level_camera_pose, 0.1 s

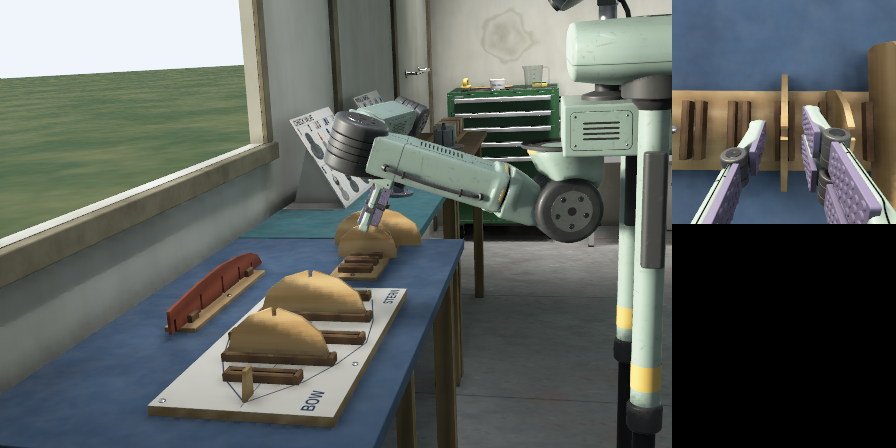R 46 386 1738, -39 92 10, 25 0 97, 30. Base. Camera 477, -1 22 98, 100 6 0
R512597684461592510525500597030 B500500500

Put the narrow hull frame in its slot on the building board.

R510602685461592510525500597030
